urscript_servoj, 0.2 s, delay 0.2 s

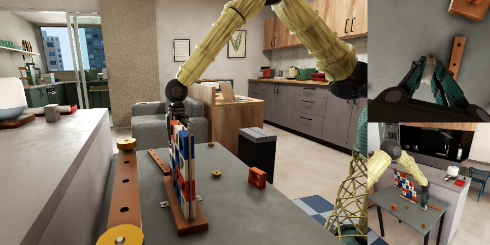R joints 136 16 -19 93 4 -40 86, 746 -527 50, 1 0 -100, 92 -40 1, 22. Torso joints 496. Base. Camera 1145 106 350, -55 -80 -24, -82 57 -3
servoj([2.3714, 0.2754, -0.3290, 1.6276, 0.0633, -0.7016, 1.5065])
rq_move(206)
set_torso([0.496])
set_base([0.000, 0.000, 0.0000])

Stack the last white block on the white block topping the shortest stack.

servoj([2.4286, 0.2932, -0.2886, 1.6303, -0.0339, -0.7476, 1.3727])
rq_move(226)
set_base([0.000, 0.000, -0.0001])
